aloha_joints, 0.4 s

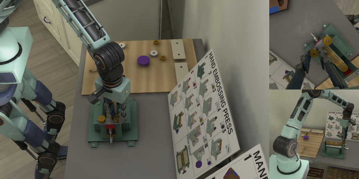R joints 16 41 -28 85 21 60 71, 494 -313 156, 0 0 -100, -87 49 0, 26. Torso joints 418. Base. Camera 575 -966 1046, -1 65 -76, 100 -2 -3
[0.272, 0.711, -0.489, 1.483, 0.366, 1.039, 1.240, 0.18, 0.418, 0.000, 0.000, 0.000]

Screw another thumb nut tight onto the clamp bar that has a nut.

[0.138, 0.771, -0.704, 1.487, 0.532, 1.079, 2.097, 0.10, 0.418, 0.000, 0.000, 0.000]
